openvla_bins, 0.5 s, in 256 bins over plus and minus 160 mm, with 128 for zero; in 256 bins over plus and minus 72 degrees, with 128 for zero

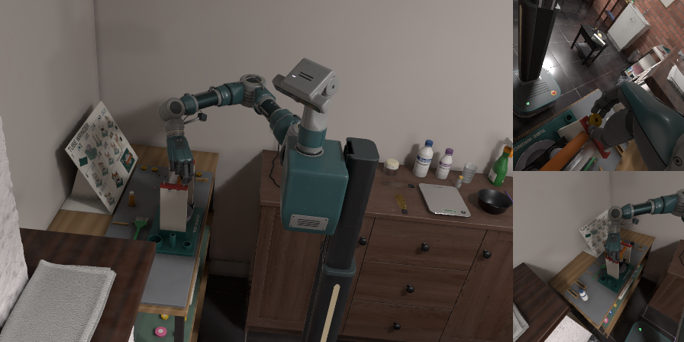R -238 20 1678, -10 85 52, 42 51 -75, 18, tips 15 30 124, 23 63 125, 6 64 125, -10 43 56, -22 42 51. Base. Camera 1194, 10 -85 -52

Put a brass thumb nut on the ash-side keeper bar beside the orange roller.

128 132 132 128 128 128 8 128 128 128 128 128 128 128 128 128 128 128 128 128 128 128 128 128 128
